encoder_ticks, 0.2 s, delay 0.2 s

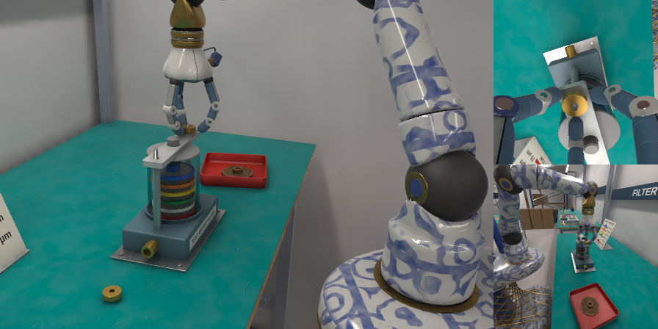R joints 73 31 58 84 -26 80 -130, 455 -262 200, -1 0 -100, -44 90 1, 37, tips 0 -27 146, 23 13 146, -23 13 146. Torso joints 421. Base. Camera 393 639 475, -6 -93 -36, -100 4 5
2875,2399,2706,3008,1751,2955,570,37,0,-27,146,23,13,146,-23,13,146,421,0,0,2048

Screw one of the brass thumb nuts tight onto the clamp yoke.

2898,2420,2753,3010,1717,2964,345,24,0,-19,146,17,10,146,-18,10,146,421,0,0,2048
